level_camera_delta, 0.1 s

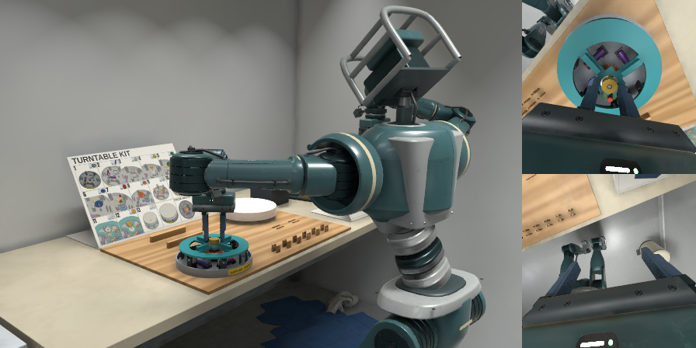R 367 268 1615, 0 100 -1, 73 0 68, 110. L -124 443 1315, 0 100 0, -100 0 4, 33. Base. Camera 531, 0 20 98, 100 -1 0

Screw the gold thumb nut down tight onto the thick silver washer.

R500500500 L500500500500440500500 B500500500
